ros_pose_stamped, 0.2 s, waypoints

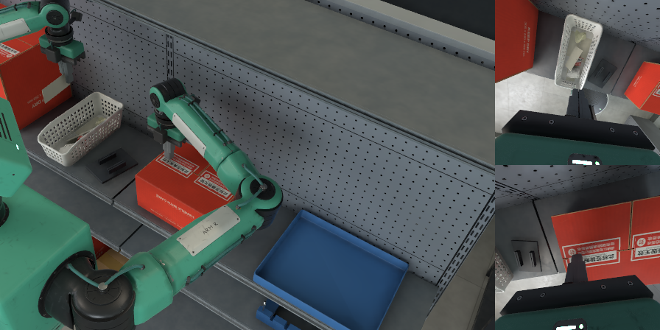R 593 18 144, 0 1 -100, -2 -100 -1, 0. L 562 344 272, 0 0 -100, 11 -99 0, 0. Base. Camera -235 -654 1182, 63 32 -71, 53 -84 9
right_pose: {position: {x: 0.5928, y: 0.0177, z: 0.1439}, orientation: {x: -1.000, y: 0.008, z: 0.001, w: 0.006}}
right_gripper: {position: 0.0000}
left_pose: {position: {x: 0.5620, y: 0.3442, z: 0.2719}, orientation: {x: -0.999, y: -0.053, z: 0.001, w: 0.001}}
left_gripper: {position: 0.0000}
base: {forward: 0.0000, left: 0.0000, turn_left: 0.000}

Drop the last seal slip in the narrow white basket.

right_pose: {position: {x: 0.5841, y: 0.0125, z: 0.1750}, orientation: {x: -1.000, y: 0.007, z: 0.001, w: 0.006}}
left_pose: {position: {x: 0.5612, y: 0.3440, z: 0.2727}, orientation: {x: -0.999, y: -0.054, z: 0.001, w: 0.001}}
